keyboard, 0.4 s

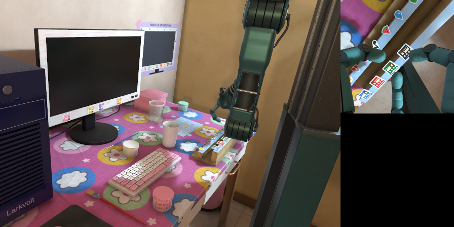R 297 431 1062, 8 98 19, 95 -2 -32, 41, tips 0 -29 136, 25 15 137, -25 14 137. Base. Camera 548, 4 36 93, 99 -11 0

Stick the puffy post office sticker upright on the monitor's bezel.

> d26 f37 s4 k8 e10 j5
